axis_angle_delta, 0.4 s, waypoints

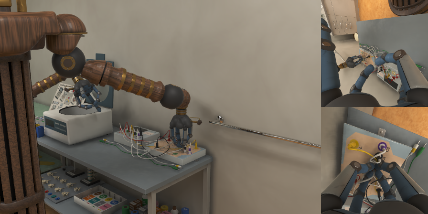R 781 -225 75, 0 0 -100, -89 46 1, 6, tips 0 -13 178, 12 0 178, -1 12 177, -13 -1 179. L 520 228 277, 0 -71 -71, -70 50 -50, 12, tips 0 16 163, 145 0 159, 0 -16 163, -146 0 157. Base. Camera -650 -1413 755, 71 66 -24, 68 -73 -1

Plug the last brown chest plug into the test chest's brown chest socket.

right position: -0.1 0.0 -2.0; rotation: -0.72 -0.39 -0.57 0.1; gripper: 0.0; thumb: 0.0 3.4 -2.8; index: -4.7 0.0 -4.5; middle: 0.1 -4.7 -4.4; ring: 4.9 0.1 -4.7
left position: 0.0 0.0 0.0; thumb: 0.0 0.0 0.0; index: 0.2 0.0 -0.2; middle: 0.0 0.0 0.0; ring: 0.0 0.0 0.1
base: 0.0 0.0 0.0
